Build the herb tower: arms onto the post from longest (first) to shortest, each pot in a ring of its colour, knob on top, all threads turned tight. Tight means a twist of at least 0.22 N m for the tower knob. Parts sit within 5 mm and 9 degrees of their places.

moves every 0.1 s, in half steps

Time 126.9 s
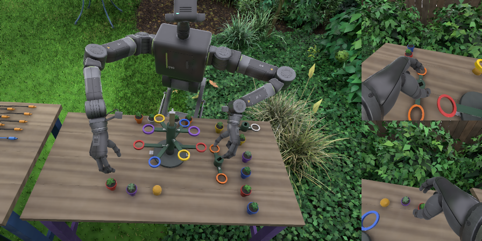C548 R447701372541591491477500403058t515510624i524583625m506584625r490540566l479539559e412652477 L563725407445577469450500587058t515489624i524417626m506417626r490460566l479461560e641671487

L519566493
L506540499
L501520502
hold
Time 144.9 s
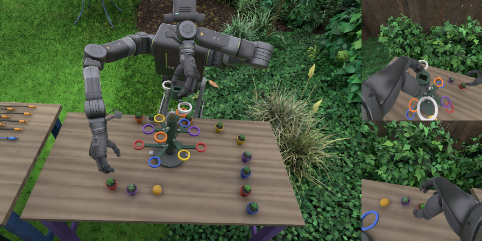C548 R447702372541591491477500403058t515510624i524583625m506584625r490540566l479539559e412652477 L505647420460585466435501576036t516479624i524428625m506427625r489458556l478459551e586621454

L472566490501484502500e465478507
L491554496e485494501
L501530502
Lt501477494m501510497r500499500
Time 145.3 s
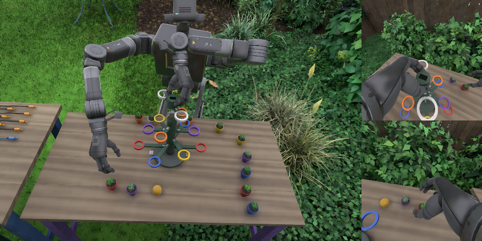C548 R447701372541591491478500403058t515510624i524583625m506584625r490540566l479539559e412652477 L503656419461585464432500573036t516479624i524428625m506427625r489458556l478459551e582618455

hold
hold
L502510499501502497500
L501522497502506495500
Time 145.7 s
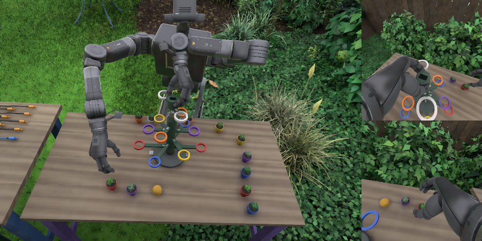C548 R447701372541591491477500403058t515510624i524583625m506584625r490540566l479539559e412652477 L503657419462585464432500574036t515479624i524428625m507427625r490457556l478459551e582619455

L502536499
L503538501
L503534501
L501526502
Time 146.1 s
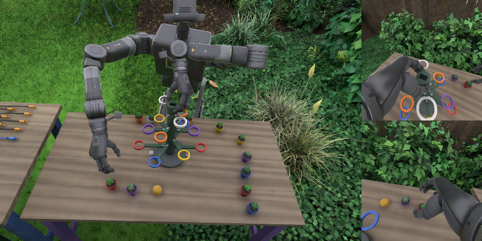C548 R447702372541591491477500403058t515510624i524583625m506584625r490540566l479539559e412652477 L503664418462586466434501575036t515479624i524428625m507427625r490457556l478459551e582622452

L501520502
L502516504
hold
hold
